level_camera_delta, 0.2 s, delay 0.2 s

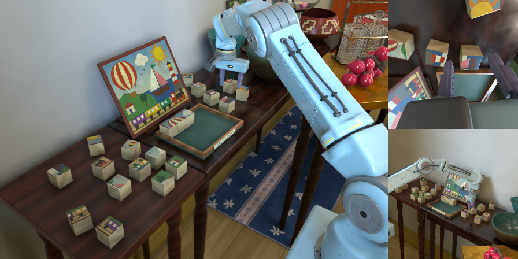R 108 510 1029, 0 100 -1, 92 0 -40, 49. Base. Camera 595, 1 57 82, 100 -1 0

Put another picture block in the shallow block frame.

R552515546500490501501 B500500500
